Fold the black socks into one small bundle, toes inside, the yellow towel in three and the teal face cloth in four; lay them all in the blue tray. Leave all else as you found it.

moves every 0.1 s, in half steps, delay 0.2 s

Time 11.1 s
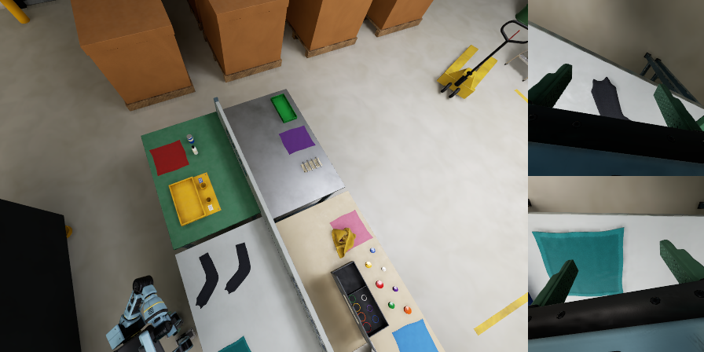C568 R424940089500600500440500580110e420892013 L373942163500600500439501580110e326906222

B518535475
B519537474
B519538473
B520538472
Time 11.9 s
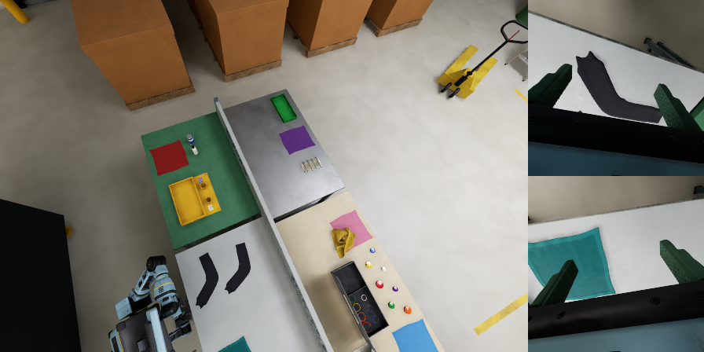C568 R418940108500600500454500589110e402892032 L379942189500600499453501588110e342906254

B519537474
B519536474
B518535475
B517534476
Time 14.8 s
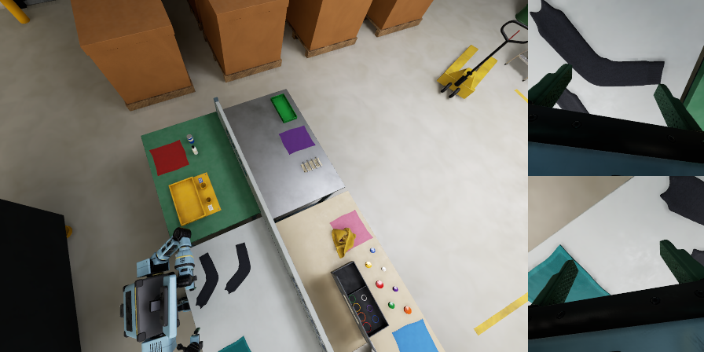C568 R416940136498600508491492599110e379896065 L397942226500600499476501597110e377906298

R509502484522538510500e485538470
R511502484522542512500e485542470
R512502486525542516500e487546470
R512504488528544520500e489552470
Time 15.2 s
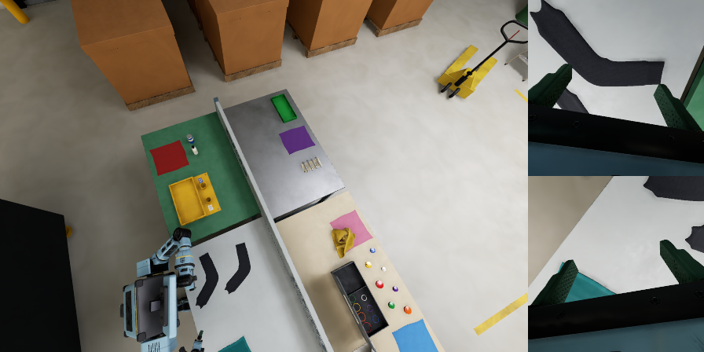C568 R418940132496597525522476595110e375902059 L397942226500600499476501597110e377906298

R515506491530546523500e491560469
R515508493531544527500e495564472
R516508499532542531500e502570475
R517510505533542537500e506574479
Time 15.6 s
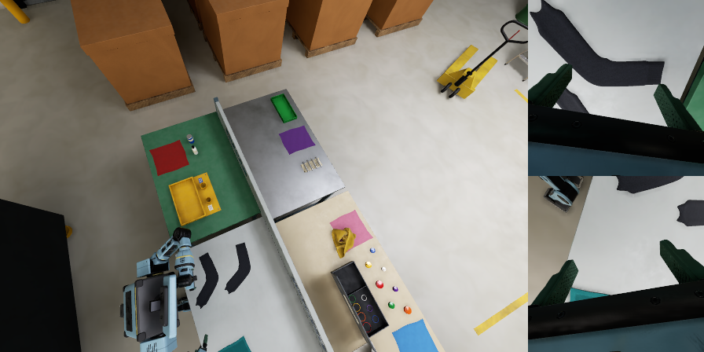C568 R421941130493588547556464574110e373914052 L397942226500600499476501597110e377906298

R518510511534540541500e514576485
R519510517532536545500e519576491
R519510525531532549500e528576497
R520510535529526552500e535578502
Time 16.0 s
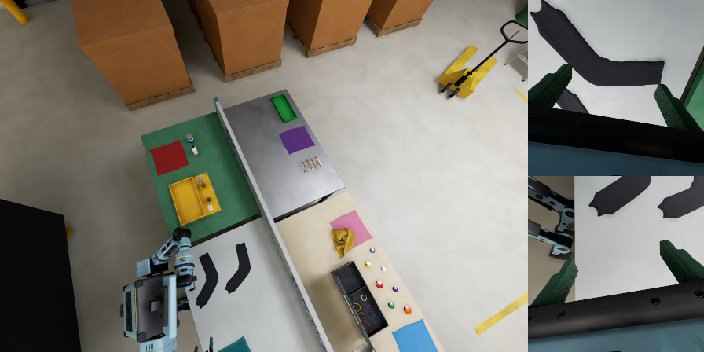C568 R425943131488570570585470544110e374930048 L397942226500600499476501597110e377906298

R520508543528520554500e543574511
R517508552523516559500e550568520
R515502562519510562500e558564528
R510500571515506562500e563556538
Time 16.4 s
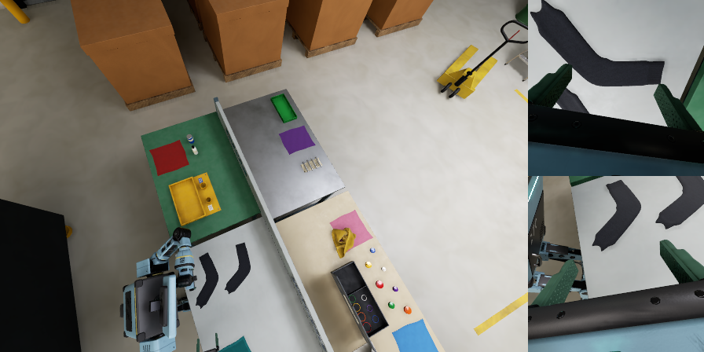C568 R429945140479547586597501524110e382947049 L397942226500600499476501597110e377905298

R506500578509500563500e564544542
R500500583503496562500e569532549
R495496588496492560500e570524555
R492498591491488554500e572516561
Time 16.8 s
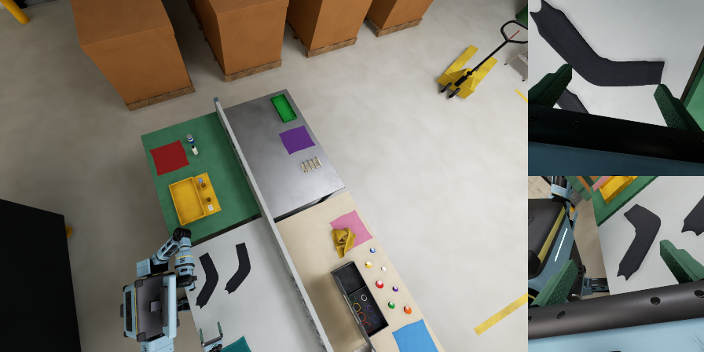C568 R430945156463525589587544523110e396959057 L397942226500600499476501597110e377906298

R488502593486486545500e570506565
R484510596481484532500e572494573
R484520596478482514500e568484575
R488532592479480496500e565472580
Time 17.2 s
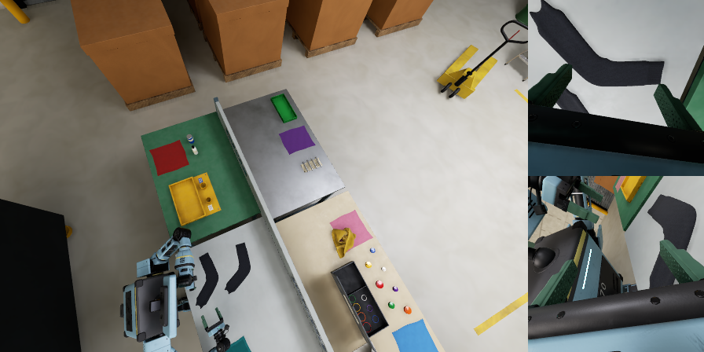C568 R428946176447516583561575525110e411963070 L397942226500600499476501597110e377906298

R494542582479478475500e559460583
R503552573483476458500e551454582
R513558563484474446500e543448582
R523560551485470438500e534444579
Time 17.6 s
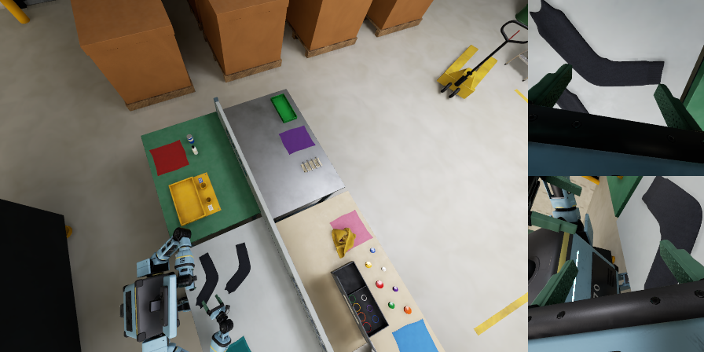C568 R426953196437534570564574522110e426957088 L397942226500600499476501597110e377906298

R533554539485466436500e525440575
R543548527483464436500e519438574
R550540518481464438500e512440567
R553530511480464443500e505442562
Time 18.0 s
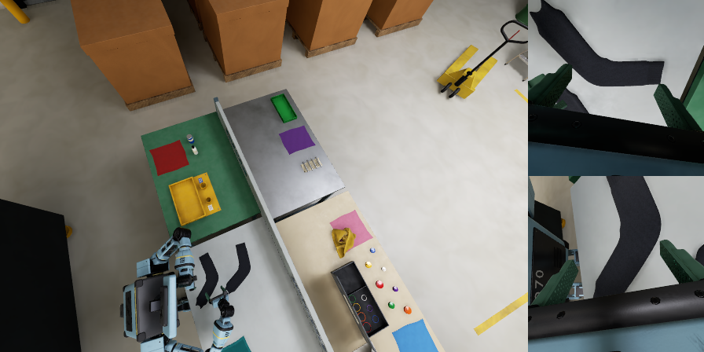C568 R431966206446568549584542535110e433945106 L397942226500600499476501597110e377905298

R554520505479466449500e500444557
R553510501480470453500
R550504497479474459500
R546496496480476465500
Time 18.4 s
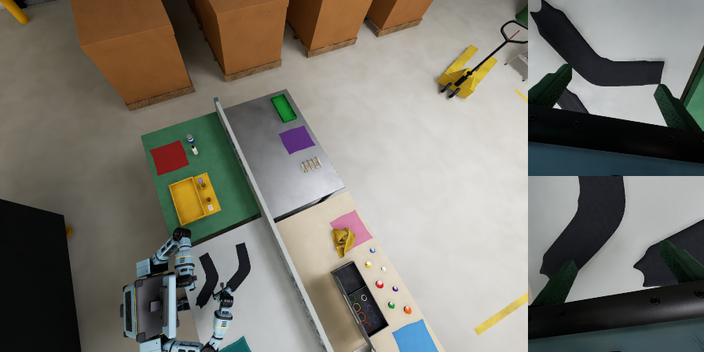C568 R443972208469592525583513553110e435932120 L397942226500600499476501597110e377905298

R540494495481480471500e492466534
R534490496484484476500e491468528
R528488495486488480500e492472524
R520490497489490486500
